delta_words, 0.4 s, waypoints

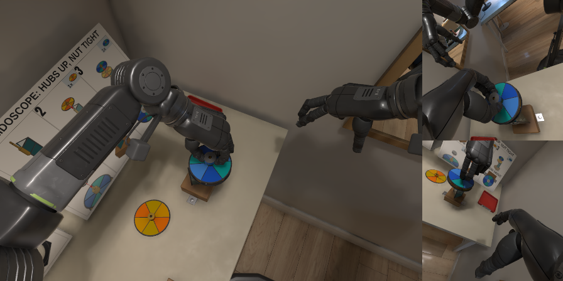R 235 446 265, 0 100 0, -83 0 56, 96, tips 15 -12 123, 23 106 124, 6 106 125, -10 41 66, -22 39 60. L -7 489 234, 0 100 0, -99 0 16, 13, tips 20 -33 123, 22 -65 125, 4 -58 123, -10 -43 56, -22 -42 51. Base. Camera 691, -1 87 49, 100 1 0

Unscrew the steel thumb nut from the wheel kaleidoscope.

R right 1 tipaway 0t500500500m500500500r500500500l500500500 L right 1 up 1 near 1 ccw 30 tipleft 1 close 13t497482493i500513496m502503498r500500500l500500500 B500500500
